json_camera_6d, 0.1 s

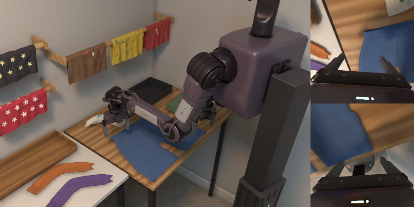R 261 127 1573, -2 84 54, 82 -29 49, 110. L -192 136 1460, -2 84 54, 82 -29 49, 110. Base. Camera 1822, 3 -84 -54
{"right": {"position": [0.261, 0.127, 1.573], "rotation": [-0.565, -0.460, 0.685, 0.825, -0.290, 0.486], "gripper": 0.110}, "left": {"position": [-0.192, 0.136, 1.460], "rotation": [-0.566, -0.459, 0.685, 0.824, -0.291, 0.486], "gripper": 0.110}, "base": [0.000, 0.000, 0.000]}

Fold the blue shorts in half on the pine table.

{"right": {"position": [0.261, 0.142, 1.582], "rotation": [-0.565, -0.461, 0.684, 0.824, -0.290, 0.486], "gripper": 0.110}, "left": {"position": [-0.193, 0.150, 1.469], "rotation": [-0.565, -0.461, 0.684, 0.825, -0.290, 0.486], "gripper": 0.110}, "base": [0.000, 0.000, 0.000]}
